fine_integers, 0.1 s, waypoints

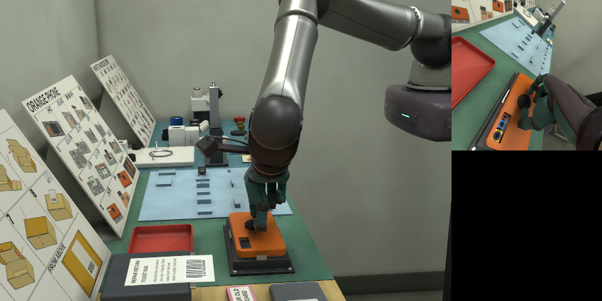R 494 285 41, 1 0 -100, 0 -100 0, 21, tips 16 22 106, 17 72 106, 6 43 72, -10 41 64, -21 40 58. Base. Camera 589 1148 406, -5 -97 -25, -100 6 -2
49404,28534,4125,31377,27,109,2100,1601,2169,10561,1680,7194,10640,642,4343,7183,-982,4069,6382,-2126,3958,5765,0,0,0

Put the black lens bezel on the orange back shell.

49366,28514,4527,31358,-123,42,2580,1591,1872,10617,1647,7574,10709,642,4338,7401,-981,4055,6540,-2123,3946,5923,2,65,7
